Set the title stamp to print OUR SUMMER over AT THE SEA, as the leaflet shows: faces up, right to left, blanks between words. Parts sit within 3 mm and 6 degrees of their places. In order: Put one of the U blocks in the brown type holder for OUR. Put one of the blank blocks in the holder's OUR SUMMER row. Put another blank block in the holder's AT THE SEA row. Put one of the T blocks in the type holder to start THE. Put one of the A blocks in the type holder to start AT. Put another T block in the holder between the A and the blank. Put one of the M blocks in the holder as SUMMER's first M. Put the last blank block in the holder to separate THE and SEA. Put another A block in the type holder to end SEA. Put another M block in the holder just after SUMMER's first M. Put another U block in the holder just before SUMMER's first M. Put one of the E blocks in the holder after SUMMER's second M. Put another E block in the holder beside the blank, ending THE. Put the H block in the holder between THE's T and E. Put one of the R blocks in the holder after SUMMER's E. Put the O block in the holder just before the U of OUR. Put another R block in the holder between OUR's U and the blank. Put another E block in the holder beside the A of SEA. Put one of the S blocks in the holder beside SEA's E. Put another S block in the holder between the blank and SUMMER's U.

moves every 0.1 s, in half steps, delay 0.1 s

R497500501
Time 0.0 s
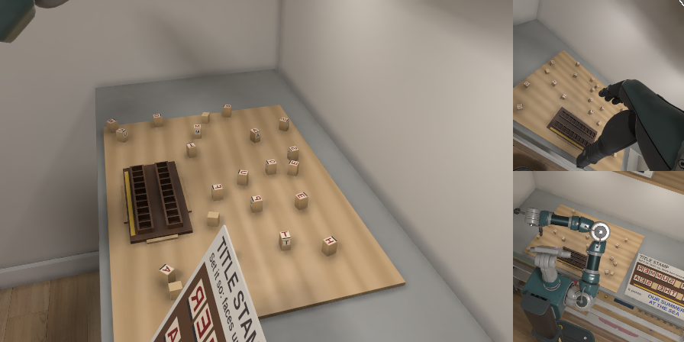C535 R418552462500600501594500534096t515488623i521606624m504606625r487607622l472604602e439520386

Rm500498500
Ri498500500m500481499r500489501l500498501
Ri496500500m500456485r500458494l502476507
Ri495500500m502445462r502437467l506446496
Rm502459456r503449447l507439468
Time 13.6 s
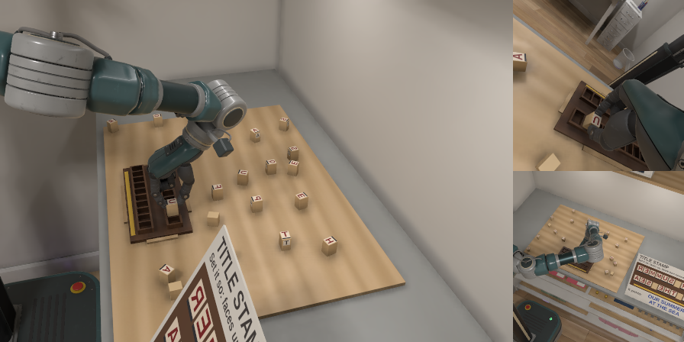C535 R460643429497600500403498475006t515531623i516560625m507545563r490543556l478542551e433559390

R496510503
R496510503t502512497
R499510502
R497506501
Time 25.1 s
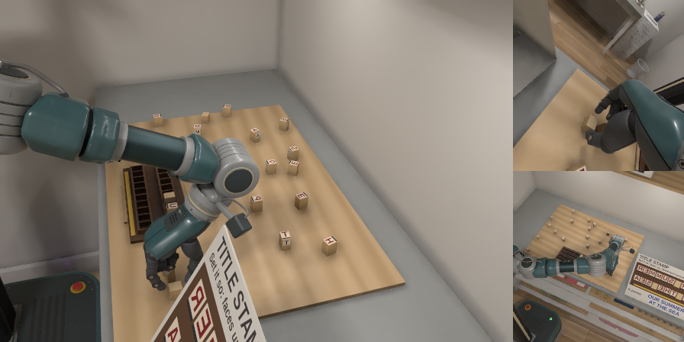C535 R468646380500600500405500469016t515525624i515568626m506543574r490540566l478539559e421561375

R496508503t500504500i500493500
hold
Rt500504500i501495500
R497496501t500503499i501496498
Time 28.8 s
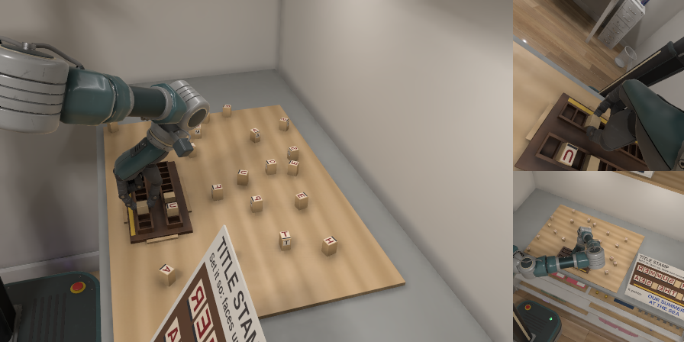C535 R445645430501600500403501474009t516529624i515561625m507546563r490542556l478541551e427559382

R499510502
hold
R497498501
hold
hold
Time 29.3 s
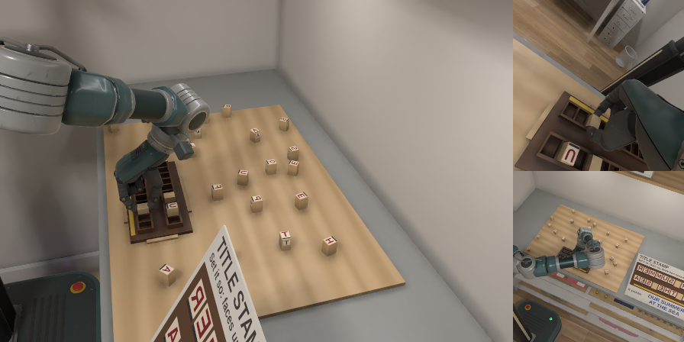C535 R445646430501600500403501474009t516529624i515561625m507546563r490542556l478541551e428560383

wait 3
Rt501513496i502488496r500501500
Rt501506499i501495499
Rt500499500i500501500r500499500
Rr500499500
Rt500498500i500501500
Rt500498500i500502500
Rt500497500i499503500
hold
Rt500499500i500504500m500498504r500500503l501498502
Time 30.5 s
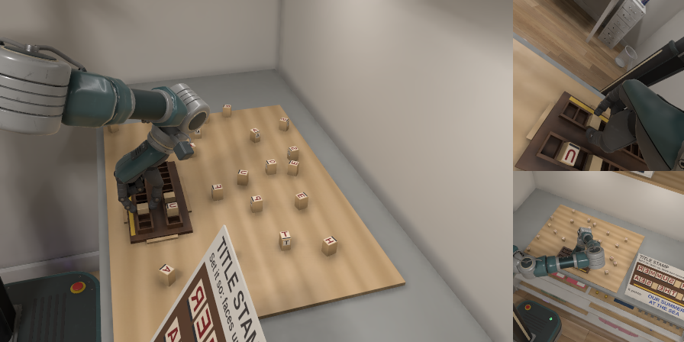C535 R445646430501600500403501474016t515525624i515565626m507546563r490542556l478541551e428560382

Rt500501500i500503500m500499504r500499503l501498505
Ri500502500m500500506r500499507
R497488501t500497500i500504500m500500503
R497474501i500504500m500498505l500501503
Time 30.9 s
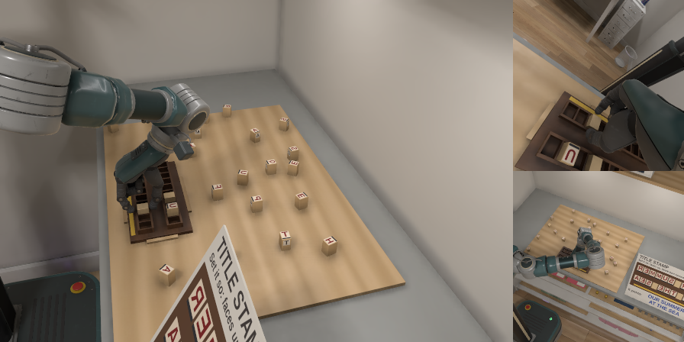C535 R445645430501600500403501474017t515525624i515569626m507544568r490541562l479539555e427560382

R499464506500504500500m499498504r500500502l500500503
R501462514500510500500m499500505r500500502
R508464536500522500500m500500502r500500502
R516466559500536500500m500501502l501500501
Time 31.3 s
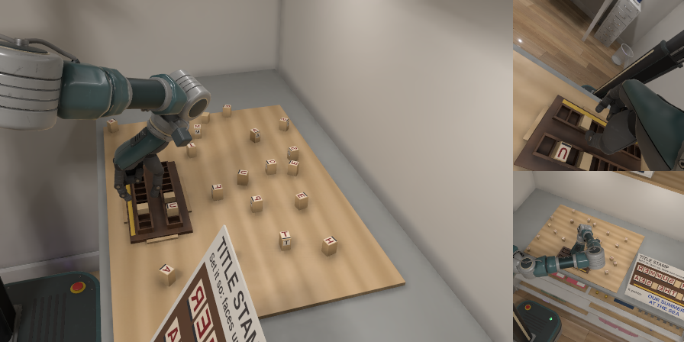C535 R445638432501600500402501480021t515522624i515572626m506543573r490541565l478539558e427558381

R525472584500554500500
R531480603500568500500
R534490614500576500500l500500501e529500543
R533496616500578500500e526498541
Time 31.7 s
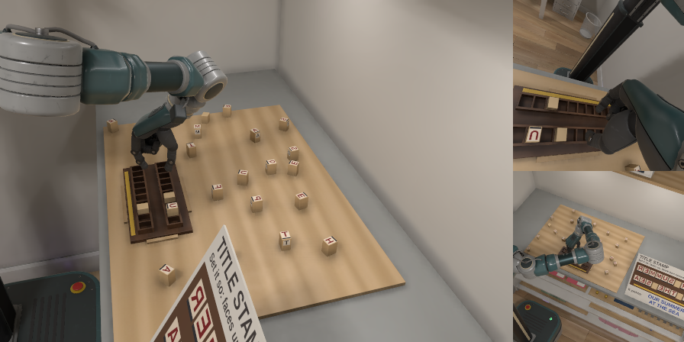C535 R452633451500600500403500523021t515522624i515572626m506543574r490541566l479539559e431557388

R533500616501578498500
R533500616501578498500
R530510605503570499500
R527524589503560499500
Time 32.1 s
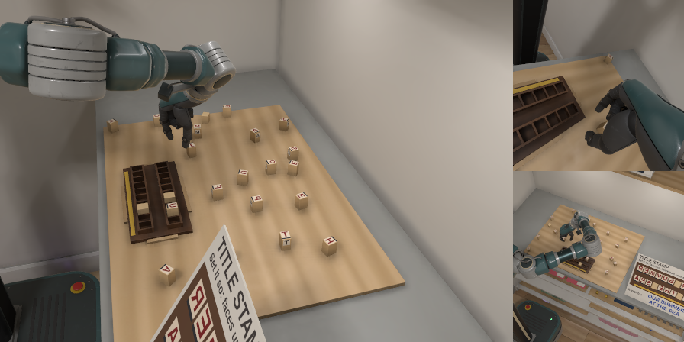C535 R460633476499600499431500572021t515522624i515572626m506543574r490541566l479539560e437557397

R520534565501546498500
R511538542502530496500
R504528522502516496500
hold
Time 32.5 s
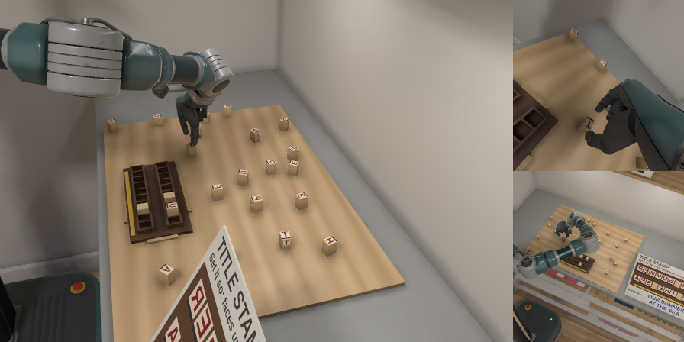C535 R464641488500600500456500590021t515522624i515572626m506543574r490541566l479539560e440560404

R497502501
hold
hold
hold
R497510501
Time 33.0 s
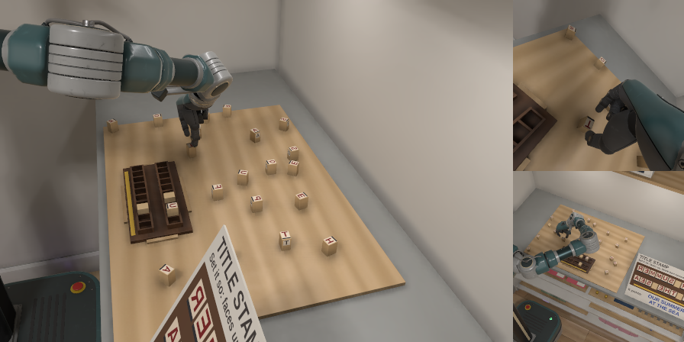C535 R464641488500600500456500590021t515522624i515572626m506543574r490541566l479539560e440560404

R496520500500502500500t500502500i500496500
R496526500t500505500i500494500
R498524499
R497516501t500504500i500494500
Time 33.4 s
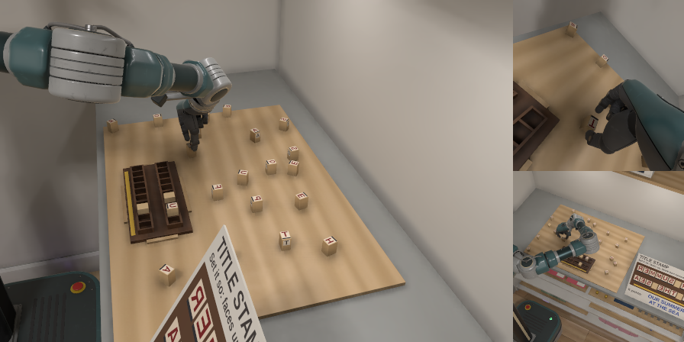C535 R464645488500600500457500590016t515525624i515568626m506543574r490541566l479539560e441563405

R497508501t500504500i500494500
Ri500494500
Rt500504500i501494500
R497496501t500502500i501496499
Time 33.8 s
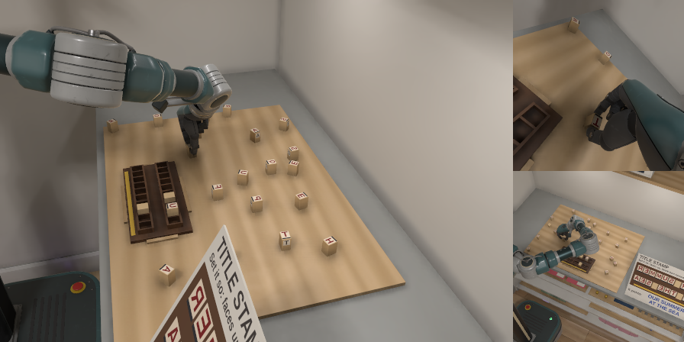C535 R464647488500600500457500590010t515528624i515563626m506543574r490541566l479539560e441563405

R497490501t500507498i501491497m500500498r500500499l500500498
R497478501t501513496i502487495m500500497r500500497
R497466501t501515495i502486495m500500497l501500497
R496456495498496499500t501516495m500500497r500500497
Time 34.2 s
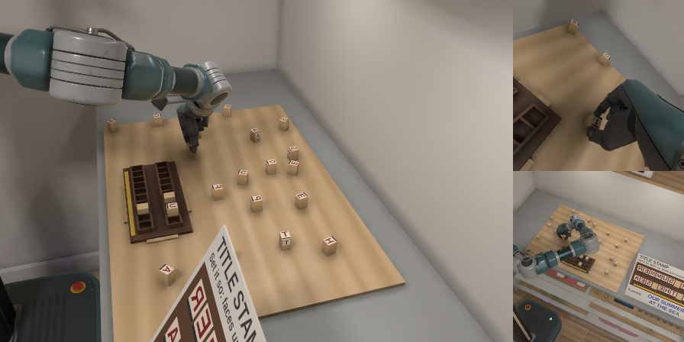C535 R464645488500600500457500590009t515528624i516561625m506544573r490541564l478539558e440562404

R492450485498488499500m500500497r500500497l501501498
R484450466500472500500t501515496m500500497l501500498
R477456445499456502500i502486495m500500497r500500497l500500498
R467466421499440502500
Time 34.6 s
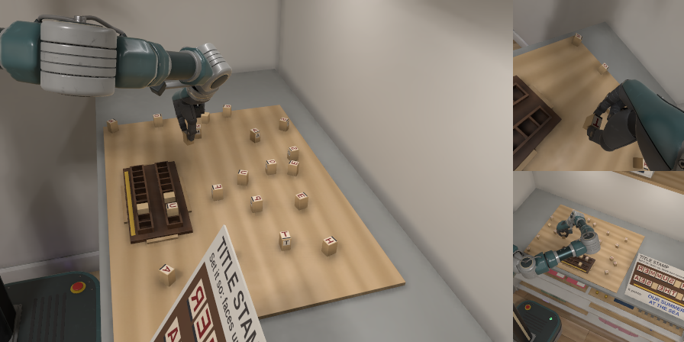C535 R461634482501600500444500583008t515529624i516561625m506544569r490541561l479540555e438557399

R462476407499428502500t502515496m500500497r500501497l500500498e483492468
R459488399499422502500e484494471
R460496397499420502500m500500497r500501498l500501498e482496470
R458498396499420502500e480496469
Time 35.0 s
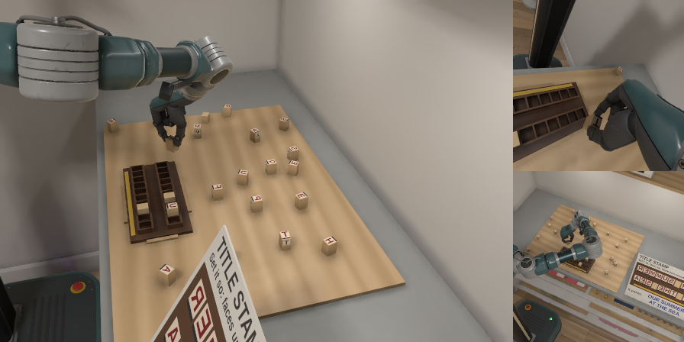C535 R455630465501600500413501549008t515529624i516561625m506544566r490541558l479540553e435556393

R459500399499422502500m500501498r500501498e479496468
R463510412499430502500m500501498l500501499
R471522428497442501500
R478530447497458501500
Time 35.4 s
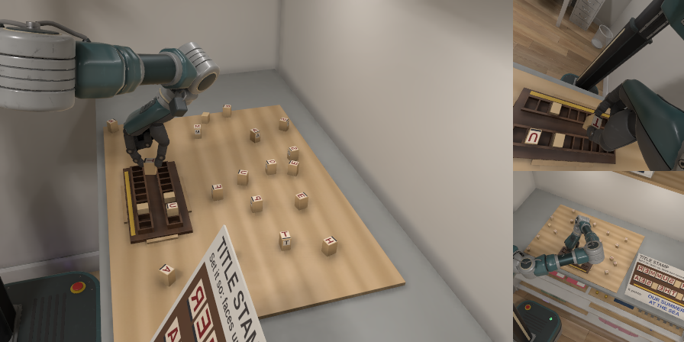C535 R447630443501600501400501495009t515529624i516561625m506545563r490542556l478541552e430555386

R485530469497474501500
R491518486497488501500
hold
hold
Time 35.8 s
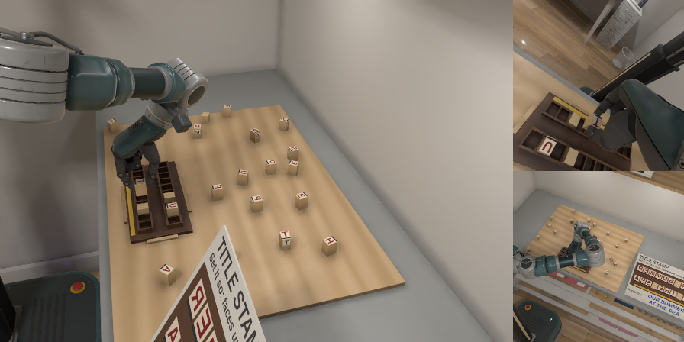C535 R444636435500600500404500473009t515529624i516561625m506545563r490542556l478541551e428557384

hold
R496502500
R496504500
R495506502500502500500
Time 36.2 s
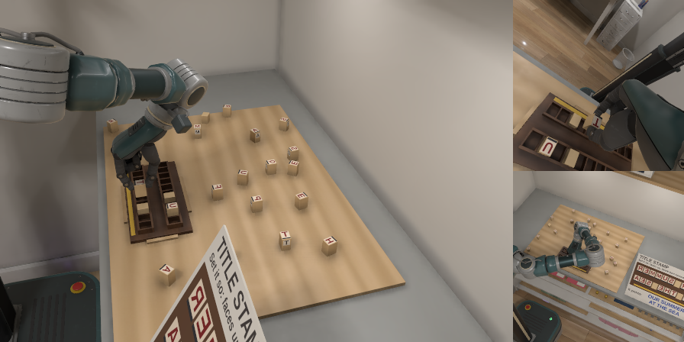C535 R443636435500600500404500473009t515529624i516561625m506545563r490542556l478541551e428557384

R496508503
R497510501
R497510501
R497510501
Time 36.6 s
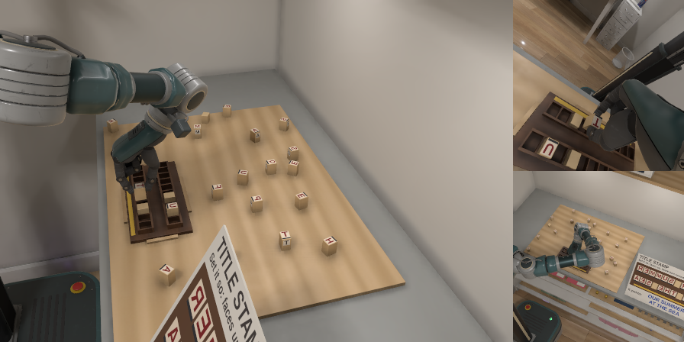C535 R443639435500600500403500474009t515529624i516561625m506545563r490542556l478541551e429558384

R497510501
R499510502
R499510502
R497510501
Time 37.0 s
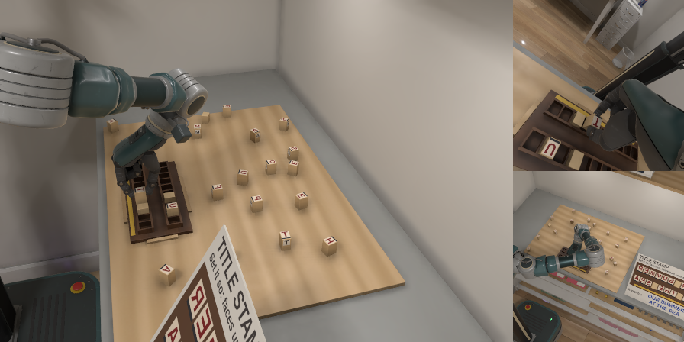C535 R443641435500600500403500474009t515529624i516561625m506545563r490542556l478541551e429559384

R497510501501500498500
R497510501
R497510501
R496510503
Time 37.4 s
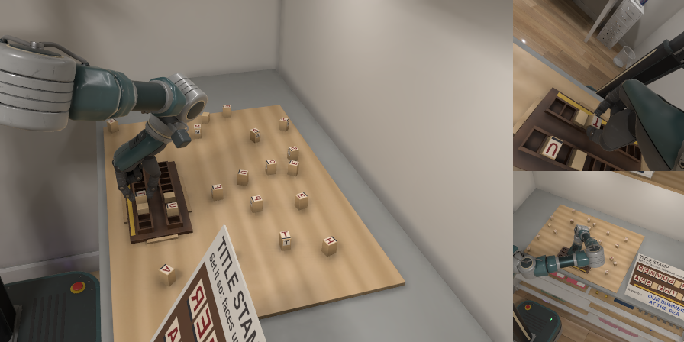C535 R443644435500600500403501474009t515529624i516561625m506545563r490542556l478541551e429560384

R496510503
R497510501
R497508501
hold
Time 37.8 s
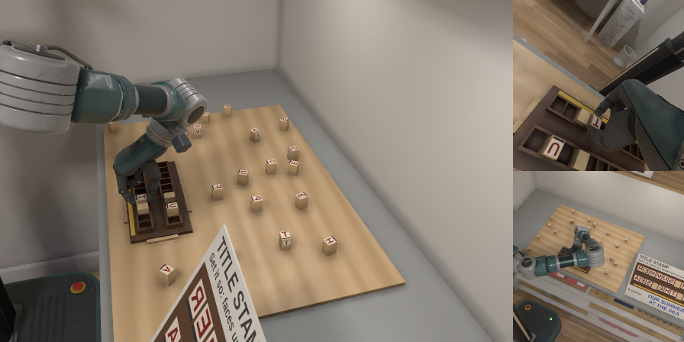C535 R443646435500600500403500474009t515529624i516561625m506545563r490542556l478541551e429561385

R497498501
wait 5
R499500502t501508498i501493498
Rt500501500i500499500
Rt500499500i500501500
Rt500498500i500501500
Rt500498500i500502500
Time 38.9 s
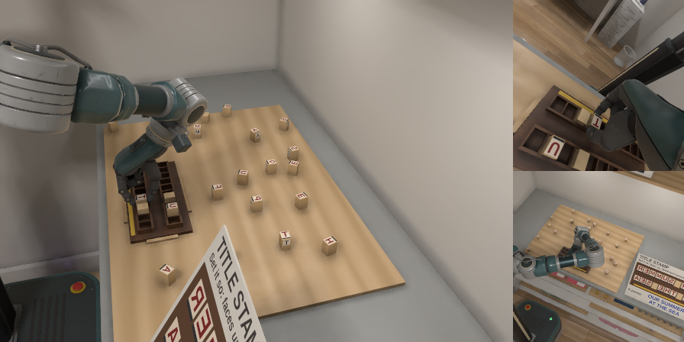C535 R443646435500600500403500474013t515527624i515563626m506545563r490542556l478541551e430561385

Rt500497500i500502500
Rt500497500i500503500
Rt500499500i500504500m500500502r500498502l500499502
Rm500499507r500498506l500499503
Rm500499508r500499505l501497504
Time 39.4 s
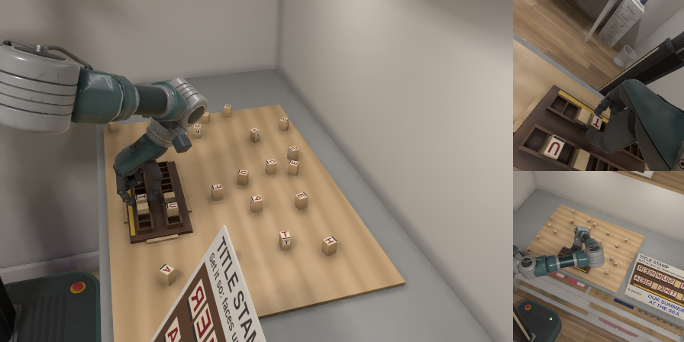C535 R443646435500600500403500474016t515525624i516567626m506545564r490541557l478541552e430561385

R497490501t500497500i500505500m500498505r500500503l501499505
R497476501m500499504r500500502
R499464497500502500500m500499503r500500502l500501503
R503462490497506501500m500501503l500500502
